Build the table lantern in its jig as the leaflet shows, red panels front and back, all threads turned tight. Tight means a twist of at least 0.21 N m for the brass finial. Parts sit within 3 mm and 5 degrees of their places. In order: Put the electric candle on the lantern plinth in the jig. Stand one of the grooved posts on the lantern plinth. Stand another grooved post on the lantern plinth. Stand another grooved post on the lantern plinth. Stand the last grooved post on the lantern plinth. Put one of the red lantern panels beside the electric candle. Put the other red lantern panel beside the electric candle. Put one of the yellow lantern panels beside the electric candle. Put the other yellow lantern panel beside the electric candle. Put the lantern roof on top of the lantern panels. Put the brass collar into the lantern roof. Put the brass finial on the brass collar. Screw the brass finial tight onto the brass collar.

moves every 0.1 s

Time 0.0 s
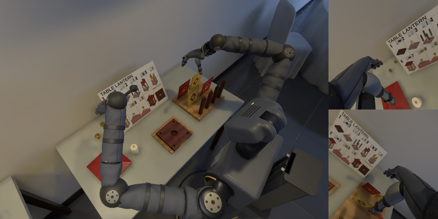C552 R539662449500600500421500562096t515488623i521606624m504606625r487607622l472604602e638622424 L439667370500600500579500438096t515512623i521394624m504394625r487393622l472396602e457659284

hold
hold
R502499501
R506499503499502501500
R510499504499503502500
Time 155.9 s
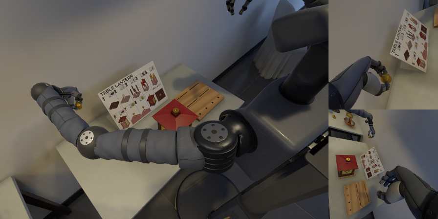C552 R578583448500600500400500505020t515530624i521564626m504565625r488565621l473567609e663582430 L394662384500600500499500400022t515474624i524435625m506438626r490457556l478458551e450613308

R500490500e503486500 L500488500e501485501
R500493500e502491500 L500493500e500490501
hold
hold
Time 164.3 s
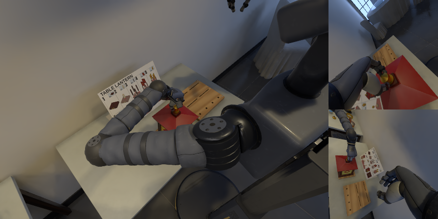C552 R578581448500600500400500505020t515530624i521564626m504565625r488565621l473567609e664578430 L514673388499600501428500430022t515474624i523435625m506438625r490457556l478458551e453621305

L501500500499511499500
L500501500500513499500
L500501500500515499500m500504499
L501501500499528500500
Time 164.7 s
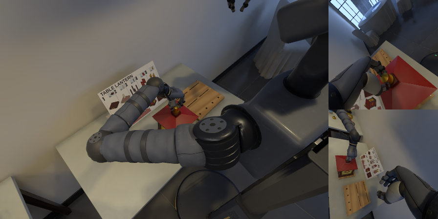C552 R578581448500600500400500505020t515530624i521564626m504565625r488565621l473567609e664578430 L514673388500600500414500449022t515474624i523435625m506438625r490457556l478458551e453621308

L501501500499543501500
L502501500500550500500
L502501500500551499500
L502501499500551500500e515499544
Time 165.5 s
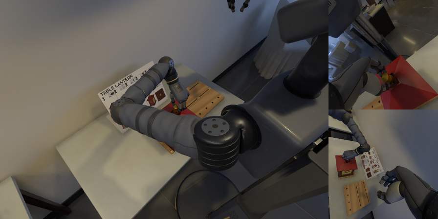C552 R578581449500600500400500505020t515530624i521564626m504565625r488565621l473567609e664578430 L516673387500600500443500582022t516474624i523435624m506439625r490457556l478458551e465621341

L501501498500551500500e515461538
L499501498500551501500e516455535
L499501498500549501500e517457529
L499501498499540500500e515470521
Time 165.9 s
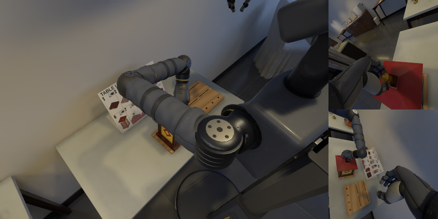C552 R578581449500600500400500505020t515530624i521564626m504565625r488565621l473567609e664578430 L515673386500600501514499599022t516474624i523435624m506439625r490457556l478458551e472603355

L499501499499529500500t500490498i500506499m500502499
L499501499500516500500t500497500i500502500m500501500
L499502499t500501500i500499500m500499500
Lt500502500i499498500m500498500
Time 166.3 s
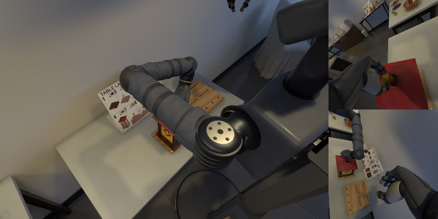C552 R578581449500600500400500505020t515530624i521564626m504565625r488565621l473567609e663578430 L515673386500600500534500594024t516476625i523435625m506439625r490457556l478458551e474599358

Lt500503500i500497500m500496500
Lt500503500i500496500m500495500
L501500500500498500500t500504500i500496500m500491500r500502504l501502504
L500500501500488500500t500502500i500497500r500501504l500501503
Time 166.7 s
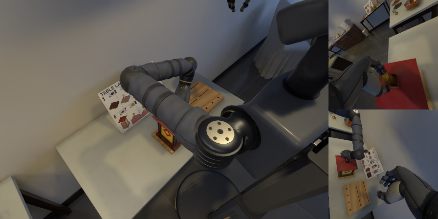C552 R578581449500600500400500505020t515530624i521564626m504565625r488565621l473567609e663578430 L515673386500600500530500595035t515480624i523430625m506430625r490459558l478460553e474600358

L500500501500476500500t499500500i500498501m500495500r500502507l501502505
L499500501500463500500t500499500l500500503e489505488
L500500501500453500500i500499500r500500503l500500503
L499500501500448500500r500500502l500500502e480506476
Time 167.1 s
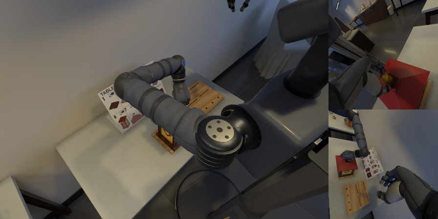C552 R578581449500600500400500505020t515530624i521564626m504565625r488565621l473567609e664578430 L515674387499600500471500596037t515480624i523428625m506427625r490460564l478460557e470603353

L499500501501447500500r500500502
L499499501501446500500r500500502l501500501e475503464
L499499500500446499500l501500501
L499499500501447499500e477498458
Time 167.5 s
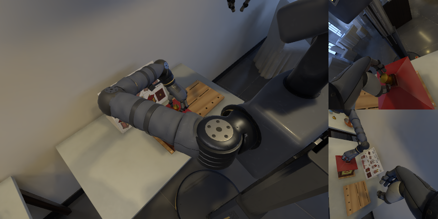C552 R578581449500600500400500505020t515530624i521564626m504565625r488565621l473567609e664578430 L515673387499600499416500554037t515480624i523428625m506427625r490460566l479460559e460604339

L499500500501447500500l500501501
L499499500501447500500
L499499500501448499500e486492459
L499499500501455499500e490484469
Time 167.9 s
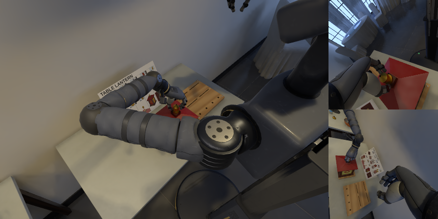C552 R578581448500600500400500505020t515530624i521564626m504565625r488565621l473567609e664578430 L514673387500600499403499477037t515480624i523428625m506427625r490460566l478461560e452602321

L500499499501464500500
L501500499501468501500e497482489
L501500500501469500500e498480493
L500499499500471499500
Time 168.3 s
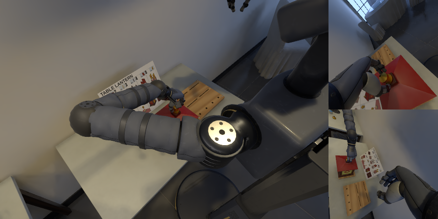C552 R578581449500600500400500505020t515530624i521564626m504565625r488565621l473567609e664578430 L514673387500600500430500429037t515480624i523428625m506427625r490460566l478461560e450594315

L500499498500472499500
L500500499500471500500
L500500500500467501500
L500500500500462501500
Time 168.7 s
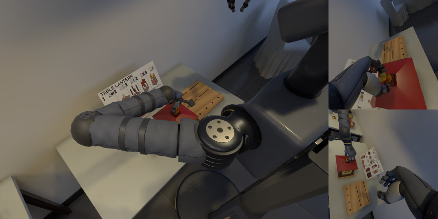C552 R578581448500600500400500505020t515530624i521564626m504565625r488565621l473567609e664578430 L514673386500600499470499405037t515480624i523428625m506427625r490460566l478461560e450600312

L500499501501457500500e505527511
L500499501501451500500
L500500501500447500500e514526540
L501500500500446501500
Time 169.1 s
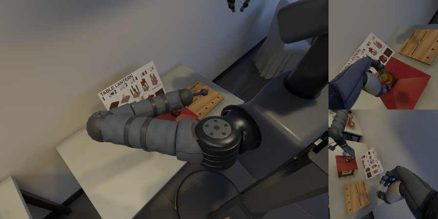C552 R578581448500600500400500505020t515530624i521564626m504565625r488565621l473567609e664578430 L514673387502600500533500405037t515480624i523428625m506427625r490460566l478461560e453612321

L501500500499451501500t500495500i501504500m500505500
L501500500499461501500
L500500499499474501500t500495500i500504500m500505500
L500501499499487501500t500495500i500505500m500505500e509505513
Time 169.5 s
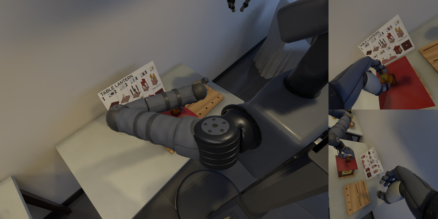C552 R578581449500600500400500505020t515530624i521564626m504565625r488565621l473567609e664578430 L514673387501600501581500441027t515474625i524432625m506433625r490460566l478461560e462622335

L500501499m500505500
Lt500499500i499500500m500501500
Lt500494498i499501499m500502498
Lt501488497i499504499m500505498r500500497l501499498
Lt501485496i499507498m500507497
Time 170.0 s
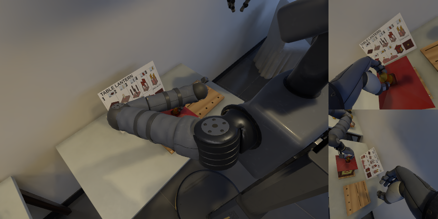C552 R578581449500600500400500505020t515530624i521564626m504565625r488565621l473567609e664578430 L514673387500600500582500442024t515473624i523433625m506434625r490460565l479461559e463622336

Lt501487496r500500497l501500497
Lt501486496i499507498m500507497r500500497l501500498
Ll500500498
Lr500500497l500500498
L500500500500504500500
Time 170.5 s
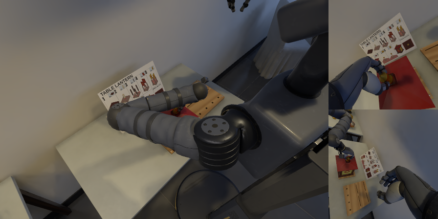C552 R578581449500600500400500505020t515530624i521564626m504565625r488565621l473567609e664578430 L514673387500600500582500442023t516472624i523434625m506434625r490460561l479460555e463622336

L500500500500515500500r500499497l500499498
L500500499500527500500
L499500499500541500500r500499498l500499498e478475466
L499500499500550500500
